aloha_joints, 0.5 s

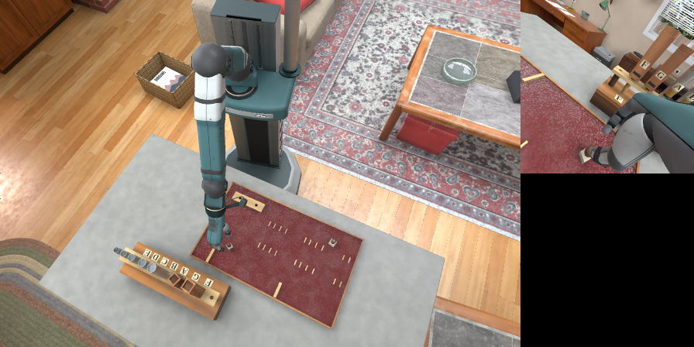R joints -7 38 110 -6 18, 635 94 84, 2 19 -98, 99 -13 0, 14, tips 15 26 124, 15 68 125, 6 43 74. Torso joints 700. Base. Camera 861 331 1154, -42 -15 -89, -24 97 -5
[-0.119, 0.669, 1.913, -0.106, 0.315, 0.15, 0.015, 0.026, 0.124, 0.015, 0.068, 0.125, 0.006, 0.043, 0.074, 0.700, 0.000, 0.000, 0.000]

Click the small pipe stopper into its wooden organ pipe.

[-0.121, 0.735, 1.925, -0.204, 0.395, 0.10, 0.015, 0.027, 0.125, 0.016, 0.066, 0.126, 0.006, 0.043, 0.074, 0.700, 0.000, 0.000, 0.000]
